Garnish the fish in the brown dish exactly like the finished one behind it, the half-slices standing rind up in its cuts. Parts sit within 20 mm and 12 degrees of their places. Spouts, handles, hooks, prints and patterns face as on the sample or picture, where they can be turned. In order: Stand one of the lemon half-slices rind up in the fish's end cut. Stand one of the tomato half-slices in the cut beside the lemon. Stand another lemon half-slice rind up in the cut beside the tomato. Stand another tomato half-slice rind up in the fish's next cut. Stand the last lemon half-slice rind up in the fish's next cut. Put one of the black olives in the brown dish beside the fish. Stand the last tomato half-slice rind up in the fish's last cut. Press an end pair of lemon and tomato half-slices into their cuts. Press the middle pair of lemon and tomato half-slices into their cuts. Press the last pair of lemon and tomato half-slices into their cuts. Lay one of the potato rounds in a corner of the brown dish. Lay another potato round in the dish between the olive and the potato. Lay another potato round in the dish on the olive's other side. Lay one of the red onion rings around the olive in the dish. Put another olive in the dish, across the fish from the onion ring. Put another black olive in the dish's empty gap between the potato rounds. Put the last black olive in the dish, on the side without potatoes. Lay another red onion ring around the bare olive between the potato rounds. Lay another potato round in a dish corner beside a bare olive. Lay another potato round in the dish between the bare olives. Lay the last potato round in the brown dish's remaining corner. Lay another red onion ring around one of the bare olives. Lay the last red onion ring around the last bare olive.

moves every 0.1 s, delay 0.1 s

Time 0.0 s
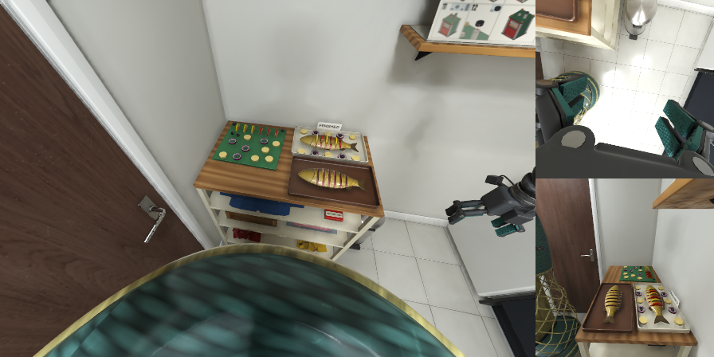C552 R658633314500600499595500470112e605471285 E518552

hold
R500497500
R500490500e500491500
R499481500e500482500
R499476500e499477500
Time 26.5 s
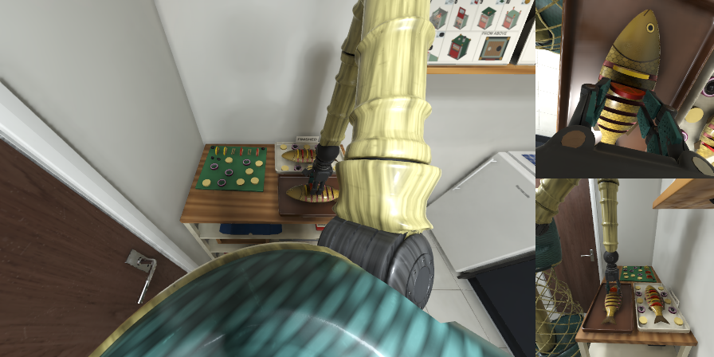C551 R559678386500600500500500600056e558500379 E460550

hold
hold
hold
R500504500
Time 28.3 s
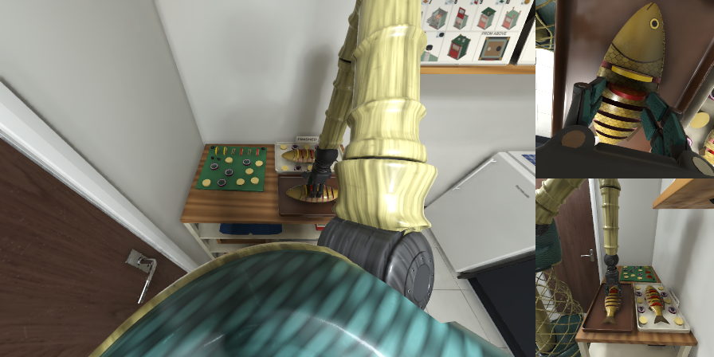C550 R559682386500600500499500600068e558504381 E460551

hold
R499493500
R497486502
R485481509
R471481518
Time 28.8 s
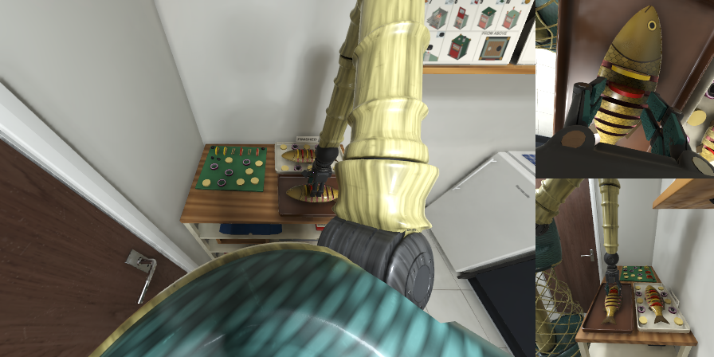C551 R558678387500600500500500600068e556499378 E460550

R460485525
R456490529500501500500
R455494530e460499500
R455496530e460502501
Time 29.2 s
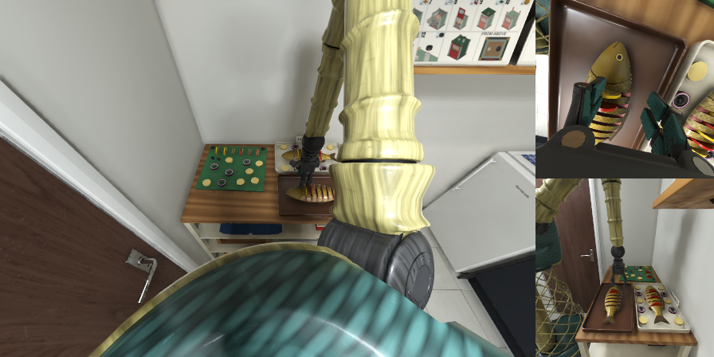C550 R542673398500600500500500600068e540496377 E460551

R454497529e463504501
R454497530e467506501
R454498530500501500500
R455499530
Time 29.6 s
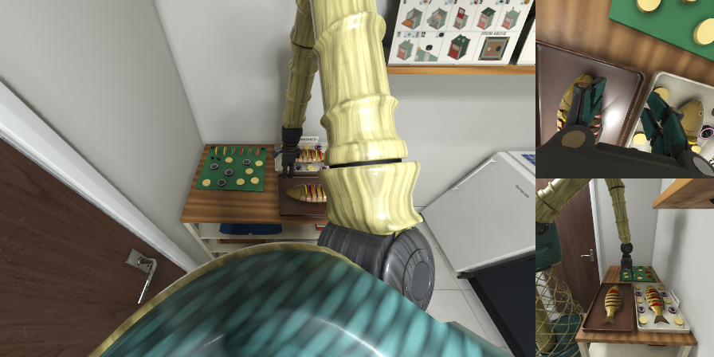C550 R522672411500600500501500600068e523499378 E460551

R455499530
R455499529
R455499529501501501500
R455499530
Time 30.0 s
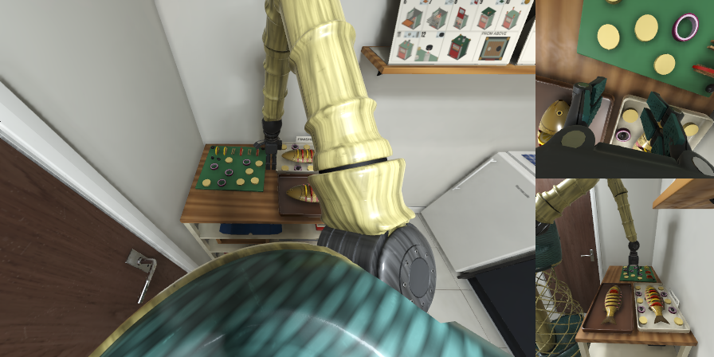C550 R502672424501600499502500600068e510504378 E460551

R455500530
R454500530e471517500
R455500530e471519500
R455499529500501501500e473520501
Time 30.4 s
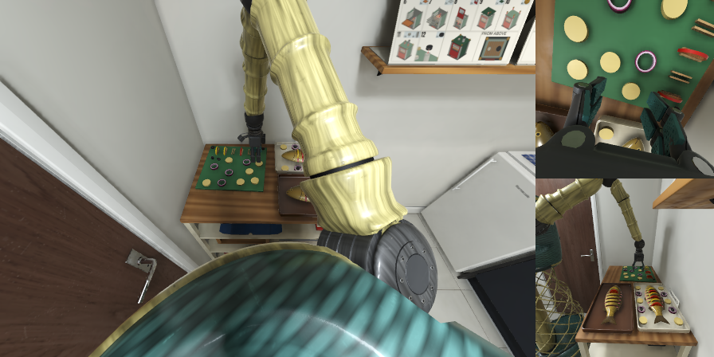C551 R482672437501600500502500600068e497511378 E460550

R455500529e475522502
R455502530e476525502
R455504530e477529503
R455505530
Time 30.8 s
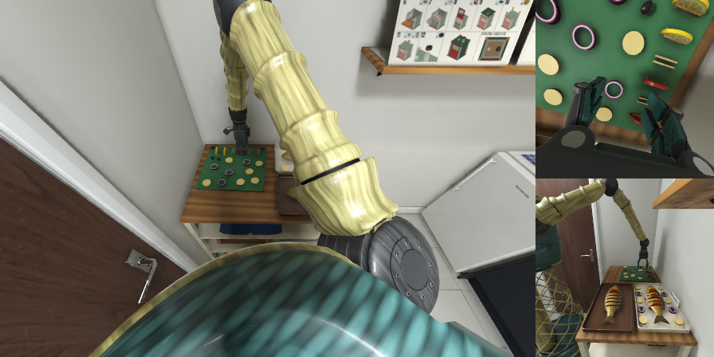C550 R463673450500600499503501600068e486523379 E460550

R457507528501501500500
R461510526
R470514521
R480515514
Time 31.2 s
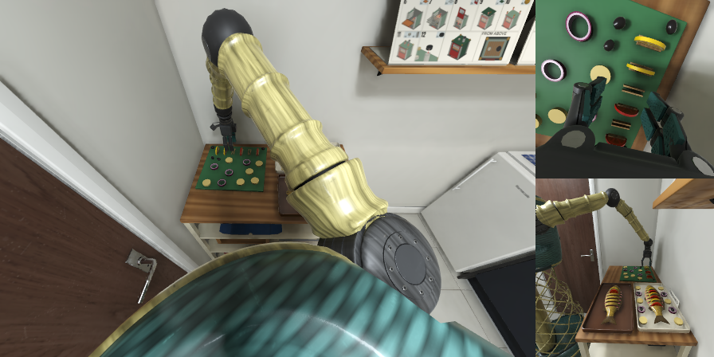C550 R445676462501600499504501600068e478538381 E460551

R490513507
R497508502
R500504500
R500502499
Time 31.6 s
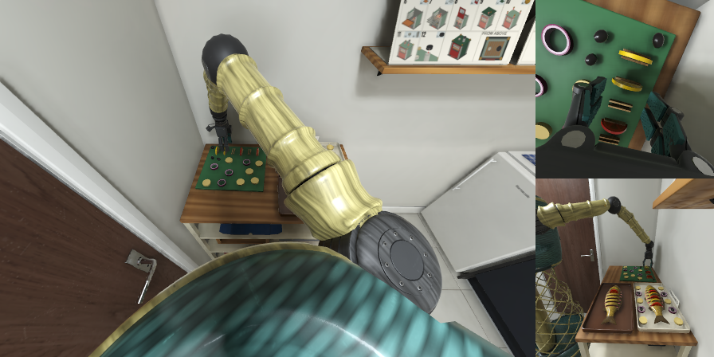C551 R441681465500600500504500600068e476544381 E460550

hold
hold
hold
hold
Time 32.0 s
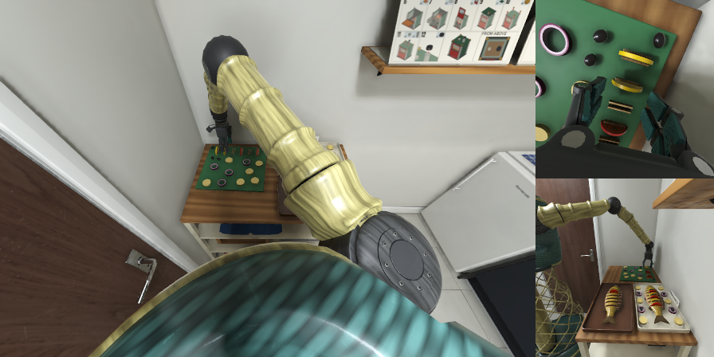C550 R441682464500600500504500600068e476544381 E460551

hold
R501504501
R501510502
R501515501
R500516500
